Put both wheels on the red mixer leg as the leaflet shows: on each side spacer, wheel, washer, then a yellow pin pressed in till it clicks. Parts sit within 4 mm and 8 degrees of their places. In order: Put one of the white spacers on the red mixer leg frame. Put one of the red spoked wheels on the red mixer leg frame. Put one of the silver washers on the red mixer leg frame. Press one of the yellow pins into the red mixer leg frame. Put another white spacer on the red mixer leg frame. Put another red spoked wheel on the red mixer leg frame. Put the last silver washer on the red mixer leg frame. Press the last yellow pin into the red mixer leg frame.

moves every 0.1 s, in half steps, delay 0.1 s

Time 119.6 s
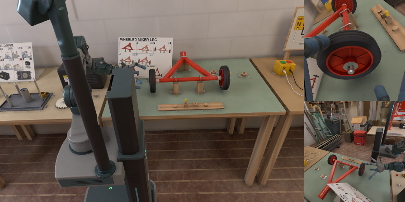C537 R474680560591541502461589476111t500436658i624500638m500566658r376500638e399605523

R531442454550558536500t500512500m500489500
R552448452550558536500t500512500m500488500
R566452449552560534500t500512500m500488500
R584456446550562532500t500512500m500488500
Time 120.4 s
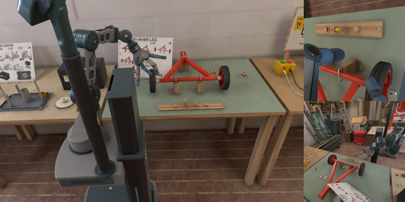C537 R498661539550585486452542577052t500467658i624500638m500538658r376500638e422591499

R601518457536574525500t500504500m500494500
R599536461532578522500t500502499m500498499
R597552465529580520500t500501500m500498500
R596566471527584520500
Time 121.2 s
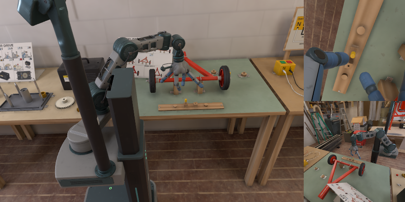C537 R537679524506600494554502584032t500474658i624500638m500526658r376500638e468607499

R531528490510528507500
R512514497506514502500
hold
hold
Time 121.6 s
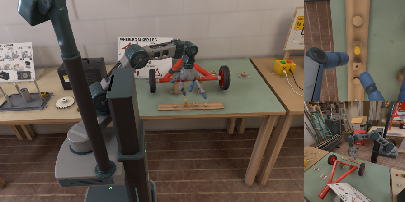C537 R544685522500600499573501569032t500474658i624500638m500526658r376500638e478613495

hold
hold
R500510502
R498524504
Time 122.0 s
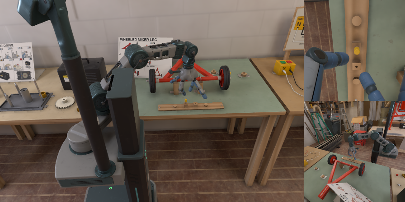C537 R544686522500600500573500569032t500474658i624500638m500526658r376500638e478612494

R494542506
R491554507
R494552506
R496542504
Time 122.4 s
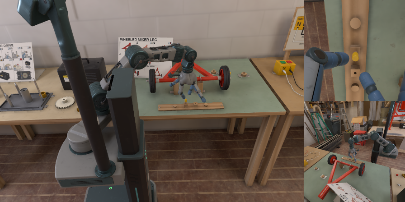C537 R543694523500600500573500569032t500474658i624500638m500526658r376500638e478614496

R498532500
R500526500
R500516500
hold
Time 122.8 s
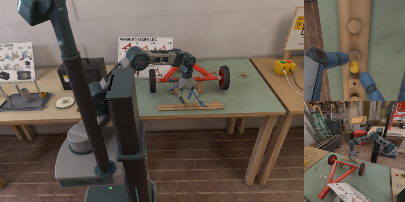C537 R542701524500600500573500569032t500474658i624500638m500526658r376500638e479617497

hold
hold
Rt500506500m500495500
hold
Rt500506500m500495500
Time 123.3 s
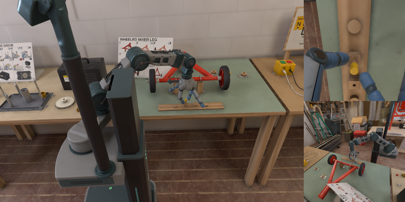C537 R542702524500600500573500569030t500476658i624500638m500525658r376500638e479617497

Rt500506500m500495500
Rt500506500m500495500
Rt500506500m500495500
Rt500506500m500495500
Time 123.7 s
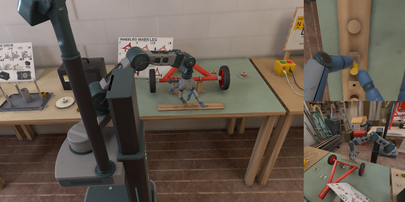C537 R542702524500600500573500569015t500484658i624500638m500519658r376500638e479617497

Rm500497500
Rt500509494i499500501m500486492r501500501
Rt500517488i496500504m500472482r504500504
Rt500523483i493500506m500463473r507500506
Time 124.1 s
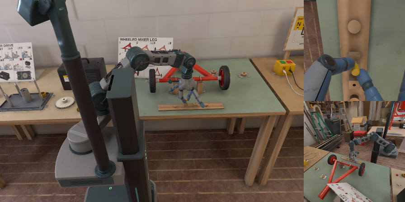C537 R542702524500600500573500569009t500488658i624500638m500517658r376500638e479617497

Rt500522485i493500506m500465475r507500506
R500492500i493500505r507500505
R500476500i493500505r507500505
R500460500i493500505r507500505
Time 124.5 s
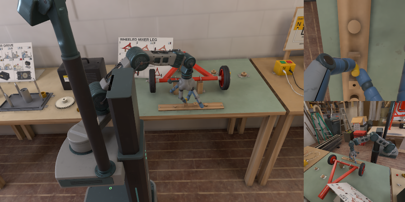C537 R542702524500600500573500569007t500489656i616500645m500515657r384500645e478617497

R500452500i493500505m500465474r507500505
R488444503500496502500i493500505r507500505
R467434510500488504500i494500504r506500503
R436434519498478506500i497500502r502500501
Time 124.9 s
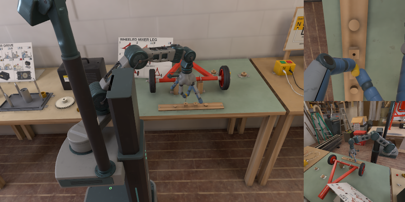C537 R542692524500600500572500569007t500489656i608500651m500515657r392500651e476613496

R406442527495470510500
R389448534495464512500i501500499r504500502
R383454536495464512500
R383458540495466510500t500521486i500500499
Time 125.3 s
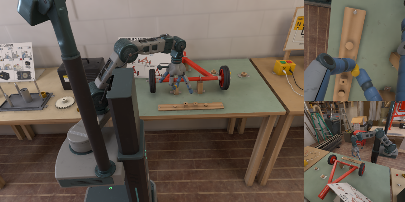C537 R524679529495600498556505583007t500489656i605500653m500515657r395500653e464605497

R384464548495466508500i497500501r503500501
R384468554498468506500i495500503r503500501
R385474558498472504500i493500503r503500501
R397478565500474500500
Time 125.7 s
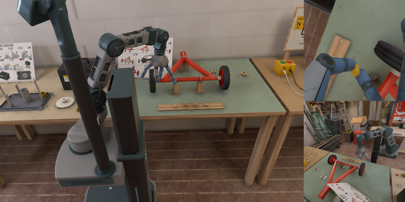C537 R499671539491599493534509594007t500489656i603500653m500515657r401500655e448598500

R420480576504472496500
R452484587506472494500
R485488591511472493500
R504492579511476493500
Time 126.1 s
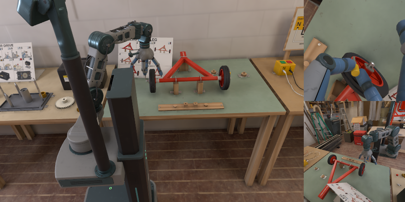C537 R482666555495600494515507599007t500489656i597500655m500515657r402500655e437597505

R508494553508484495500
R504498528506492496500
R503500510
R502500502
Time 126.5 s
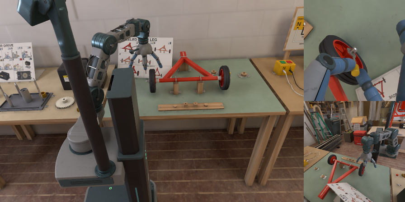C537 R483665568499600499502501600007t500489656i597500655m500515657r402500656e439601511

hold
hold
R506522496504500500500
R510544495508500501500
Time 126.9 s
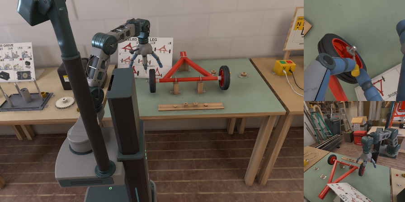C537 R483665568500600500502500600007t500489656i597500655m500515657r402500656e439601511

R508550495510500501500
R506540496508500501500
R502528498
R502520498
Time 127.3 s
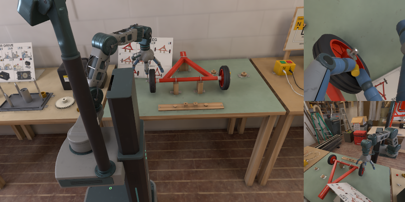C537 R485675567499600505502495600007t500489656i597500655m500515657r402500656e440600509

R500518500
R500516500t500521487m500464473
hold
hold
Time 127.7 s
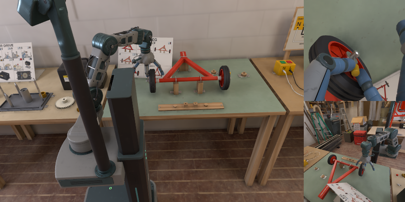C537 R485679567499600506502494600007t500489656i597500655m500515657r402500656e440601509

hold
R500512498
R500524500
R500526500
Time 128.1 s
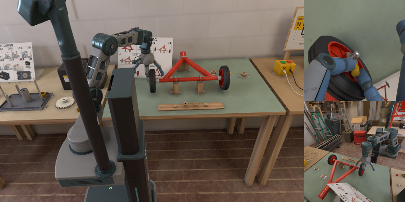C537 R485680567499600506502494600007t500489656i597500655m500515657r402500656e440601509

R500524500
R498524498
R498526500
hold
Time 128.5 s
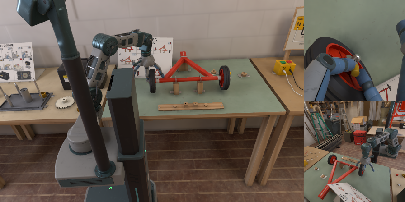C537 R485683567499600506502494600007t500489656i597500655m500515657r402500656e440602510

R500516500t500523485m500467476
hold
hold
R500506500
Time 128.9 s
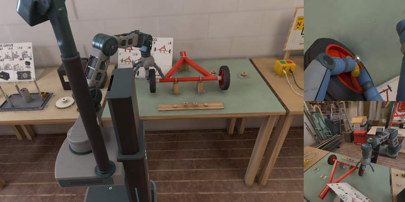C537 R485684567500600506502494600007t500489656i597500655m500515657r402500656e440602510

R498496500
R498496500
R500496500
hold
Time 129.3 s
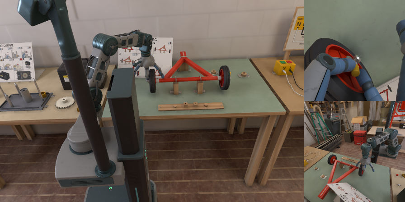C537 R485684567499600506502494600007t500489656i597500655m500515657r402500656e440602510

hold
Rt500514491m500475484r501500500
Rt500494503i499500501m500493498r502500501
Rt500459509i497500501m500536508r503500501
Rt500430505i497500502m500565505r503500502
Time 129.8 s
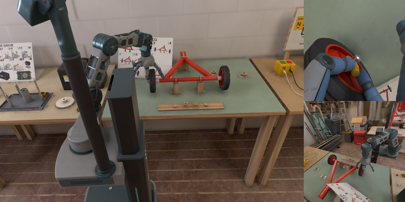C537 R485684567499600506502494600009t500487657i597500655m500515657r403500656e440602510

Rt500433497i497500501m500570500
Rt500461493i498500501m500546494
Rt500482494m500525493
hold
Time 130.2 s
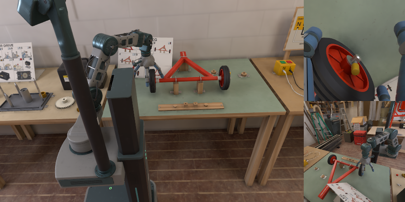C537 R485683567499600506502494600149t500414660i594500657m500582661r406500658e440602510

hold
R498492500
R498482500
R496466500
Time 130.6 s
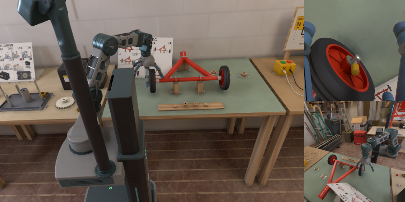C537 R485683567499600506502494600160t500407657i593500657m500593658r406500658e440601510

R494448500
R492428497
R495418490
R505424460500502500500
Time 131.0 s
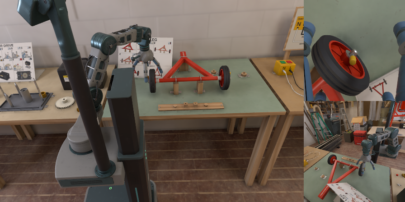C537 R484672567499600506502494600160t500407657i593500657m500593657r406500658e439599508

R511434431
R508446420
R501458428
R498474448
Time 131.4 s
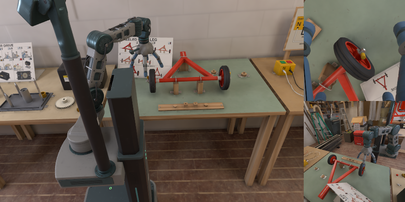C537 R485657555500600506503494600160t500407657i593500657m500593657r406500658e436594499

R496484468498498502500
R499494484
hold
hold
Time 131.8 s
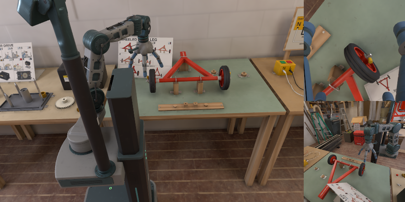C537 R485653547500600506502494600160t500407657i593500657m500593657r406500658e434592493

hold
hold
hold
hold
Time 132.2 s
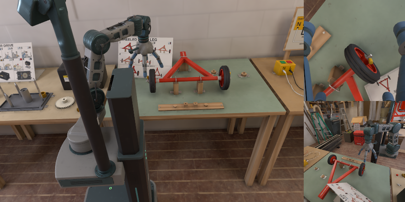C537 R485653547499600505502495600160t500407657i593500657m500593657r406500658e435592493

hold
hold
hold
hold
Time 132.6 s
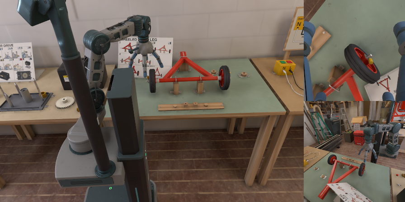C537 R485653547499600505502495600160t500407657i593500657m500593657r406500658e435592493

done
